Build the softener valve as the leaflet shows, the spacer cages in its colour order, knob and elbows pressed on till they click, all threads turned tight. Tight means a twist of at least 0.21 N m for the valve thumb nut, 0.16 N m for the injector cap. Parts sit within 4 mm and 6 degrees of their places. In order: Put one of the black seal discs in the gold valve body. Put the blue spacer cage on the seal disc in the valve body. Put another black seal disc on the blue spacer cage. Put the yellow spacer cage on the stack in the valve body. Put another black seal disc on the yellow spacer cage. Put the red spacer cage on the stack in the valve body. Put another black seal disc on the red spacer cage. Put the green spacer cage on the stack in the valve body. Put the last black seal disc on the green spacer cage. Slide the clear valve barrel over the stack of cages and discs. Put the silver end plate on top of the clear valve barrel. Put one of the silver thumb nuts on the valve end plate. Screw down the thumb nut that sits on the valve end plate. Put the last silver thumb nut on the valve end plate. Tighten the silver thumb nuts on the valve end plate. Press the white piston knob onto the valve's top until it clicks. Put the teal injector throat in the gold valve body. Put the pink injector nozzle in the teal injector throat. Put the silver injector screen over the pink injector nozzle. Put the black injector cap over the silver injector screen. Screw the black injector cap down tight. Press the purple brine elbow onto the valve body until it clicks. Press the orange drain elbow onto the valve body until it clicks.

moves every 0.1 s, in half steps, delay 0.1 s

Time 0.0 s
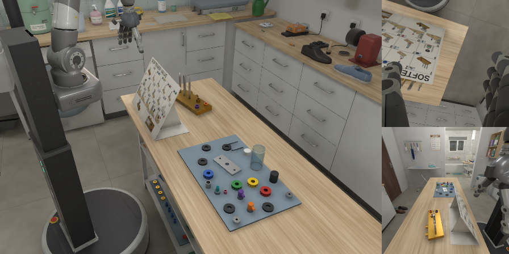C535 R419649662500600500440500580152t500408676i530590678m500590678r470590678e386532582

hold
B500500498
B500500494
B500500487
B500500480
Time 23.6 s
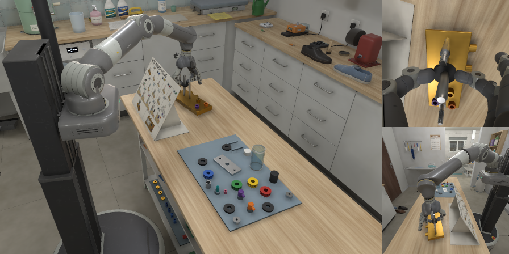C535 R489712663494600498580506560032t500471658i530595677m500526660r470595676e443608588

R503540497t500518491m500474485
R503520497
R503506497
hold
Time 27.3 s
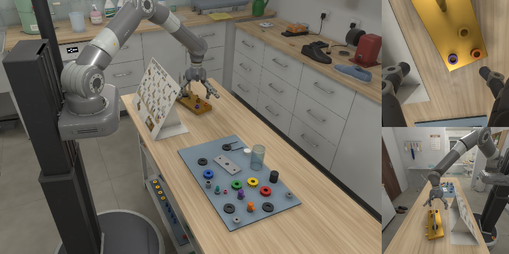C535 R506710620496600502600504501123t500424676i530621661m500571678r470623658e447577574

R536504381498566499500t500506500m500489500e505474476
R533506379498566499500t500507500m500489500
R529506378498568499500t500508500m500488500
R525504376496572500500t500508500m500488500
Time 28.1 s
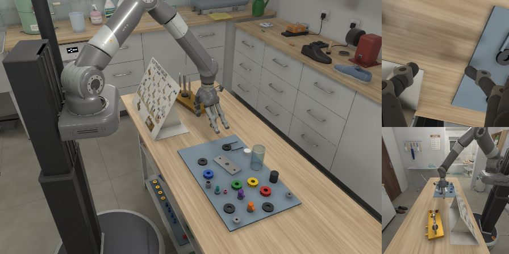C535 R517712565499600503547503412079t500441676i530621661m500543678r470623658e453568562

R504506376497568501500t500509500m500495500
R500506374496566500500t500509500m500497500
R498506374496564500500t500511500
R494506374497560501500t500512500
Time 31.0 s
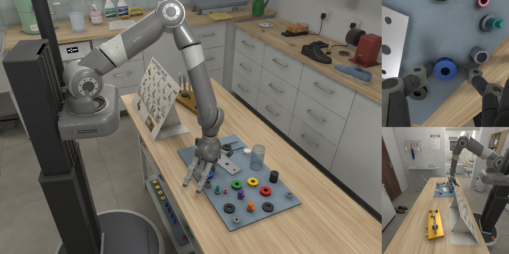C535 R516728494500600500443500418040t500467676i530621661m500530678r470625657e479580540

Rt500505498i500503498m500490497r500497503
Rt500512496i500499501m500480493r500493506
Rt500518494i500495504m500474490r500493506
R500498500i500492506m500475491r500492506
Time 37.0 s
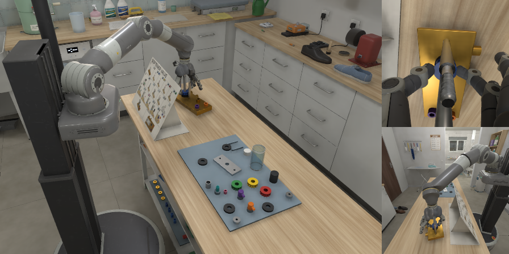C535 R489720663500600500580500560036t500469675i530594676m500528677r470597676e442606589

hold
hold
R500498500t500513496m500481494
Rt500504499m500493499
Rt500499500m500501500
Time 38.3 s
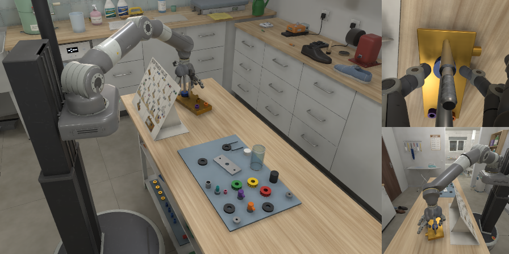C535 R489719663500600500580500560052t500461675i530612667m500536678r470617664e441606589

Rt500492503m500508502
Rt500474506i500505496m500525505r500503497
Rt500458503i500503498m500540503r500505496
Rt500455498m500540499
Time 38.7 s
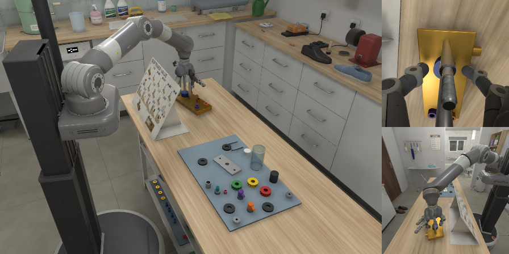C535 R489719663500600500580500560081t500447680i530624658m500552682r470621661e441606589

Rt500469495m500531495
Rt500484496i500501499r500501499
Rt500491497
hold
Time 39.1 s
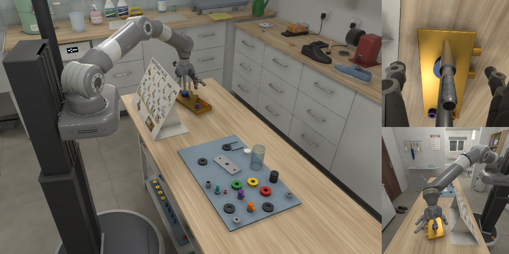C535 R489719663500600500580500560152t500411677i530623658m500589678r470625657e441606589

R501496498t500498499m500501500
R502484496
R503472493
R509470478500502500500
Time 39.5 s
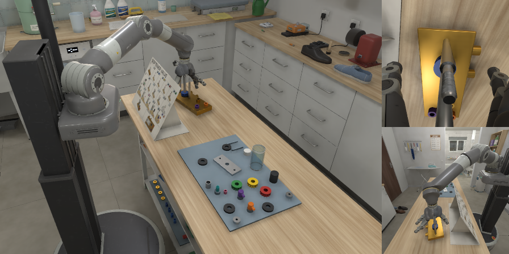C535 R489717662500600500580500560152t500408676i530623658m500591678r470625657e441603588

R518476457t500503500m500495500e499454487
R527480435500502500500t500511500m500488500
R532482422500504500500t500511500m500488500
R537484416t500510499m500489499
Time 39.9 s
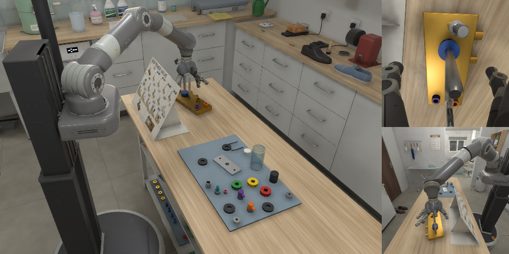C535 R494712652500600501581500559144t500415677i530623658m500582679r470625657e442590583

R535488415497504501500t500508499m500489499
R535490415497506501500t500507500m500489500
R535490415498506499500t500506500m500488500
R536492413500506500500t500507499m500487500
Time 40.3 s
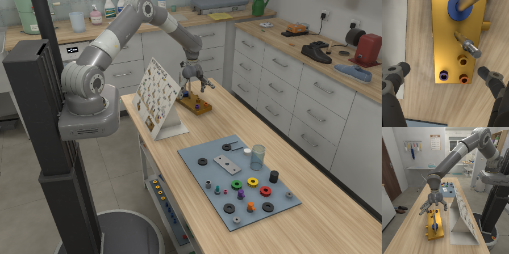C535 R502710633500600500583500556121t500424676i530623658m500568678r470625657e447580575

R536494413500506500500t500507499m500488500
R538496414497506501500t500508499m500488500
R538498414497506501500t500509500m500488500
R538502414500506500500t500509500m500488495
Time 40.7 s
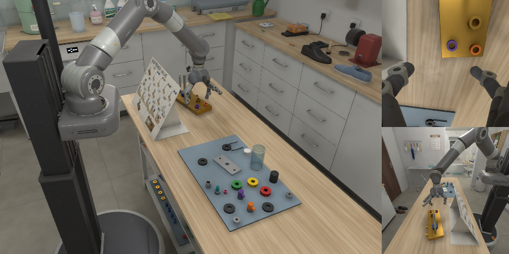C535 R511708611500600500586500551095t500434676i530623658m500552678r470625657e452573567

R536504413500506500500t500510500m500488490e521484470
R536504413500506500500t500510500m500493492
R535508415498506499500t500510500m500495492
R535510415498506499500t500510500m500496493
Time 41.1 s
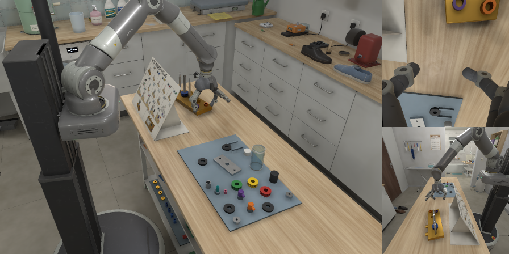C535 R518709594500600501588500548074t500443676i530623658m500540669r470625657e458570560

R535512415500506500500t500512493
R535514415499506502500t500512489
R537516416500506500500t500510489
R535518415500506500500t500505500i500500499m500494499r500498502
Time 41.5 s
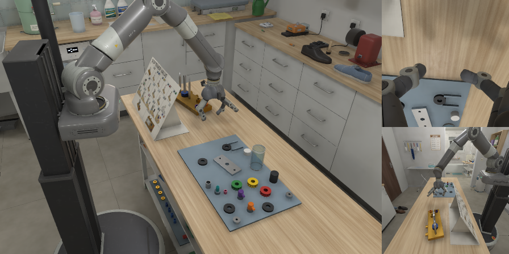C535 R527712576500600500590500544056t500457669i530623658m500536663r470625657e466570551

R535520415500506500500t500498502i500501499m500501500r500499500
R535522415500506500500t500501497i500502498m500501500
R534522417t500503496i500503497m500498499
R532522422498504499500t500507497i500499500m500491498r500499501
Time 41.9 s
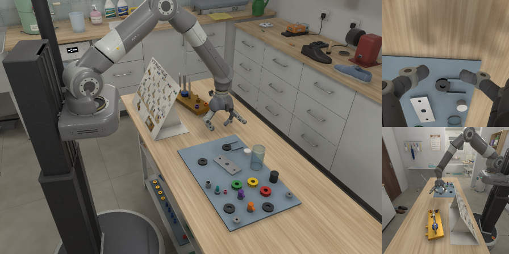C535 R535717557499600500592500540052t500460666i530621660m500535663r470620661e474573542

R529522430t500500496i500503497m500501500r500505495
R521522448500502500500t500498498r500505496
R514520467t500497498i500505496m500506502
R506512485t500498499i500505496m500503501r500505496
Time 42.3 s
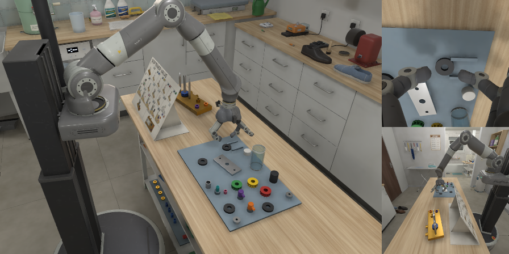C535 R541723543499600500592501538050t500462661i530620661m500535663r470621660e479576536

R502502496i500505496r500504496
hold
hold
R500524500
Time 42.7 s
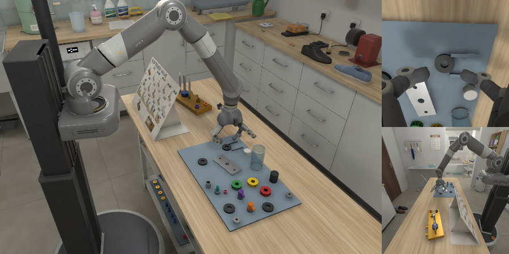C535 R541723542499600500592501538051t500461661i530624658m500536663r470624657e480577536

R500546500
R500548500
R502536501501502498500
R500520500
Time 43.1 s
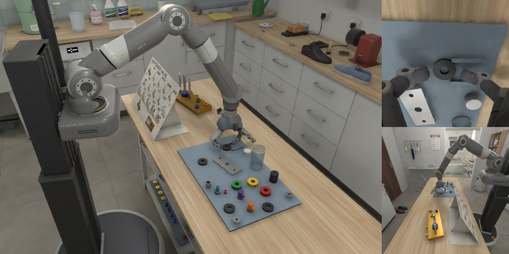C535 R541731542499600500592501538051t500461661i530625657m500536663r470625657e483583536

hold
R498504499t500506498m500495498
hold
Rt500505498
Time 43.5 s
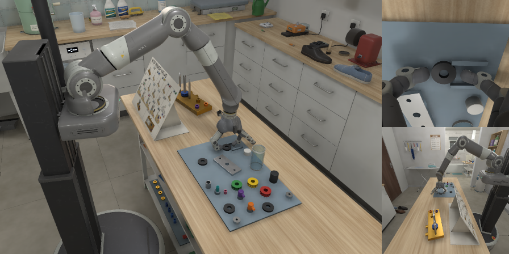C535 R541733542500600500593500538047t500463659i530625657m500534662r470625657e483584536

Rm500496499
Rm500494499
hold
Rt500506500m500495500
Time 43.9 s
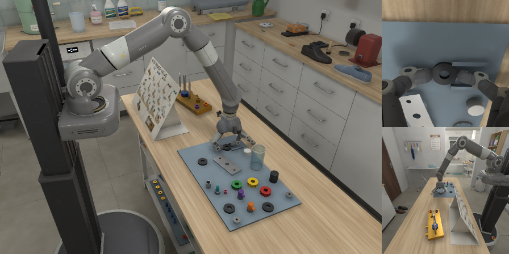C535 R541733542500600500593500538038t500467658i530625657m500528660r470625657e483584536

Rt500501500m500499500
Rt500507498i500497502m500491496r500496503
Rt500512495i500494505m500480490r500493506
Rt500517492i500493506m500474485r500493506
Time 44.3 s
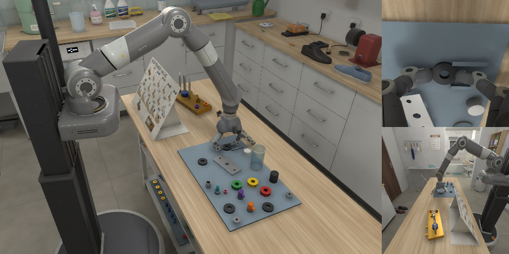C535 R541733542500600500593500538034t500469658i530623659m500526660r470623658e483584536

Rt500516493i500492506m500476488r500492506
Rt500518492i500492506m500475487r500492506
Ri500492506m500474487r500492506
R500500500i500492505r500492505
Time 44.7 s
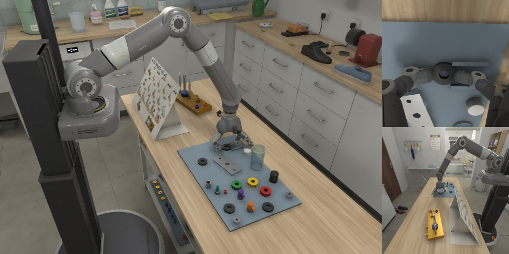C535 R541733542500600500593500538033t500469658i530614666m500526659r470613666e483584536

R500496500i500492505r500492505
R500490500i500492505r500492505
R501486498i500492505r500492505
R500478500i500492504r500492504
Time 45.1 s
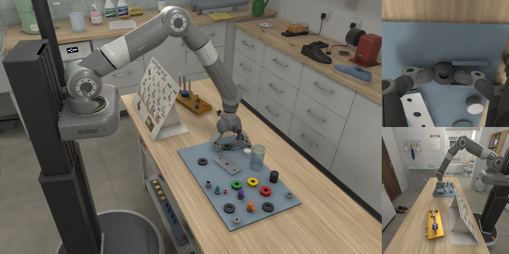C535 R541731542500600500593500538032t500469659i530604672m500525660r470604672e483582536

R500470500
R500472500t500518490r500495502
Ri500497501r500496502
hold
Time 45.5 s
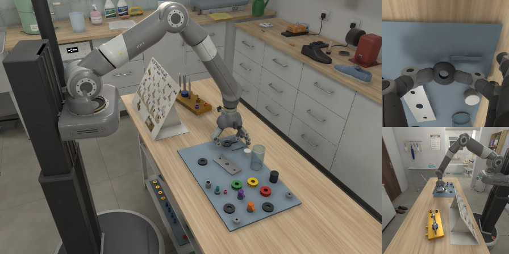C535 R541726542500600500593500538032t500469659i530597675m500525660r470596676e481578535

hold
hold
R491488522500498500500e486492522
R479474550e474482537
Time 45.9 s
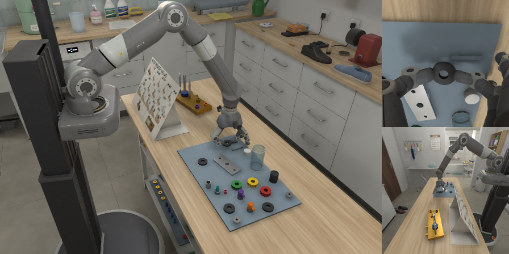C535 R541726543500600500593500538032t500469659i530595676m500525660r470594677e480578537

R467462579499496502500
R460456596
R460450602499494502500
R456450605498492504500
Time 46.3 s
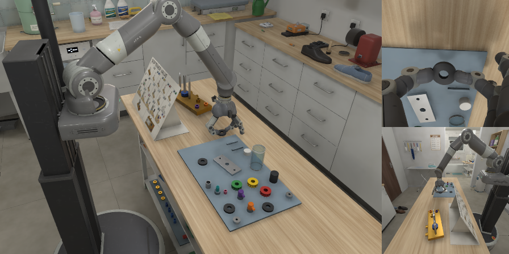C535 R533717561499600500592501540032t500469659i530595676m500525660r470594677e470572547

R456450605498494504500
R456452607498494504500
R455454609500492504500
R453458608500490504500
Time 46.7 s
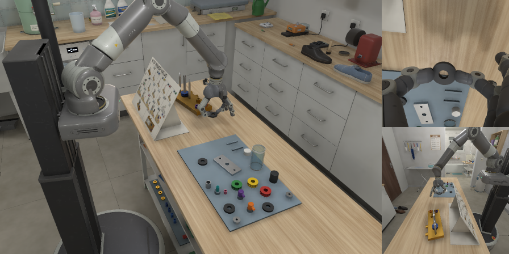C535 R523706584497600499589503545032t500469659i530595676m500525660r470594677e460568556

R455462609498492504500m500476488
R455464609498492504500
R454468611500492504500
R454472611501492503500
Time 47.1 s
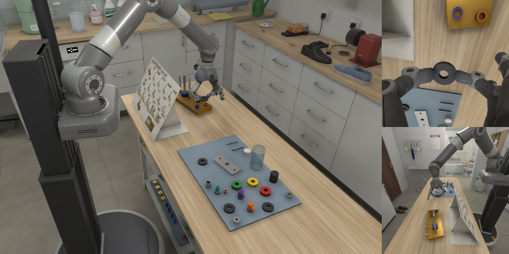C535 R512697612494600498586506551032t500469659i530595676m500525660r470594677e452570565

R453476613499492502500e468530545
R453478615498492504500e472540547
R453482615499492502500
R453484613501494503500
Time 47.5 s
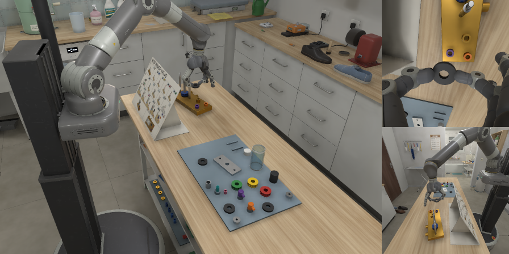C535 R502692634493600497583508556032t500469659i530595676m500525660r470594677e446578575

R452486610501494503500
R456492605
R465500585502496501500
R476506559
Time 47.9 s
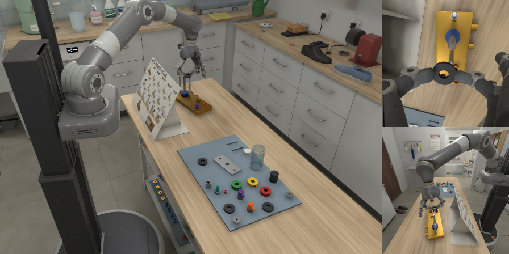C535 R492690657492600496580509559032t500470659i530595676m500525660r470594677e444593584

R490506528
R497502507
hold
hold
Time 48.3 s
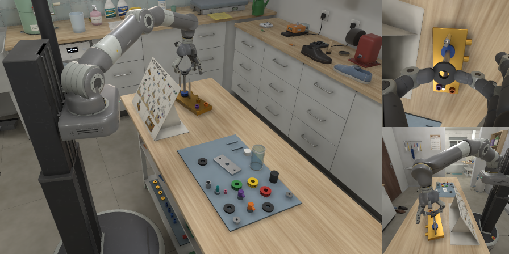C535 R490691663492600497580509560032t500470659i530595676m500525660r470594677e444597585

R501512498
R501526498
R500540500
R500546500
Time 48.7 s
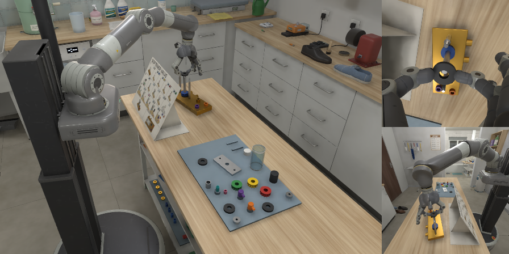C535 R490695663491600497580509560032t500470659i530595676m500525660r470594677e444599586

R500562500
R500574500
R500576500
R502568501
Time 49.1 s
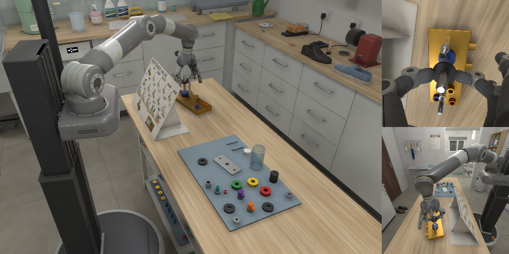C535 R489711663491600496580509560032t500470659i530595676m500525660r470594677e446609587

R501554498
R501534498
R500516500
hold
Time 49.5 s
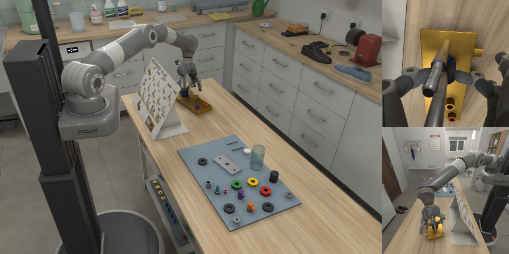C535 R490719663491600497580509560032t500470659i530595676m500525660r470594677e446614588

hold
hold
R501498498t500510495m500487495
Rt500499500m500499500
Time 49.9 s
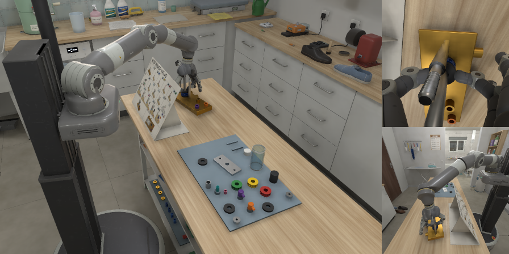C535 R490720663491600497580509560032t500469659i530595676m500525660r470594677e446614588

R500498500t500498500m500501500
Rt500497500m500503500
Rt500496500m500504500
R501494498t500493500i500508496m500509500r500509496
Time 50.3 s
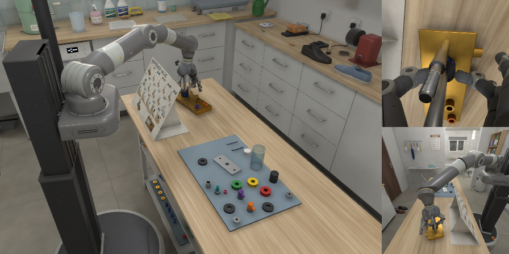C535 R490719663491600497580509560037t500467659i530595676m500527660r470594677e446614588

R501472498t500493502i500517491m500509503r500517491
R502444496500502500500t500495502i500517490r500521487
R505414489500506500500t500498502i500516489r500520486
R507398477500510500500i500514489r500514489
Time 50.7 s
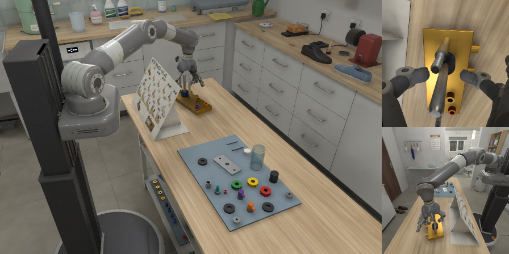C535 R490708662491600497581509558052t500461660i530613666m500536663r470615665e445604586

R515394459500514500500m500501500r500509493
R523400440500516500500r500505496e489398465
R531416420502520501500i500504497e492398456
R535436404502526501500r500501499e495404448
